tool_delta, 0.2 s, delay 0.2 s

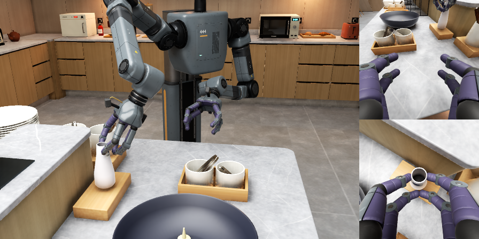R -238 486 1007, -52 84 -16, -38 -6 92, 28, tips 22 -24 175, 22 24 175, -22 8 170, -22 -8 170. L 78 543 1339, -36 44 -83, -92 -1 39, 99, tips 22 59 176, 22 -59 176, -22 -59 176, -22 59 176. Camera 666, -1 36 93, 100 2 0

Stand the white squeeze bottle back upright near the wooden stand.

R499500509499500501485t500515495i500478492m500495498r500505498 L500500499500500500501t500500500i500500500m500500500r500501500
